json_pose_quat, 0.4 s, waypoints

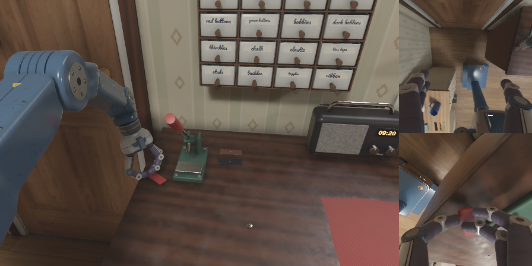R 646 -238 884, -13 -28 -95, 74 -66 10, 10, tips 0 -17 130, 12 19 132, -12 0 127. L 548 225 1381, 0 0 -100, 0 -100 0, 126, tips 0 75 145, 12 -74 147, -12 -74 147. Camera 26 -492 1478, 81 13 -57, 14 -99 -2
{"right": {"position": [0.646, -0.238, 0.884], "rotation": [0.105, 0.904, 0.399, -0.116], "gripper": 0.010, "thumb": [0.000, -0.017, 0.130], "index": [0.012, 0.019, 0.132], "middle": [-0.012, 0.000, 0.127]}, "left": {"position": [0.548, 0.225, 1.381], "rotation": [0.000, -1.000, 0.000, 0.002], "gripper": 0.126, "thumb": [0.000, 0.075, 0.145], "index": [0.012, -0.074, 0.147], "middle": [-0.012, -0.074, 0.147]}}

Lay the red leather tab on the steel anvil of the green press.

{"right": {"position": [0.644, -0.238, 0.887], "rotation": [0.104, 0.904, 0.399, -0.118], "gripper": 0.000, "thumb": [0.000, -0.008, 0.125], "index": [0.012, 0.005, 0.126], "middle": [-0.012, -0.001, 0.127]}, "left": {"position": [0.548, 0.226, 1.381], "rotation": [0.000, -1.000, 0.000, 0.001]}}
